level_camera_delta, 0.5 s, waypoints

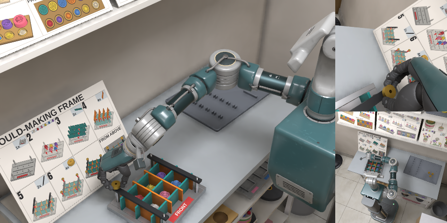R -158 939 868, 1 100 0, -100 1 2, 18, tips 13 29 124, 25 61 124, 8 64 125, -10 43 55, -22 42 51. Base. Camera 1034, 0 61 79, 100 1 0

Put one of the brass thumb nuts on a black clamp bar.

R498499498500560501499t500499500i500501500m501501500r500500500l501499501 B500500500
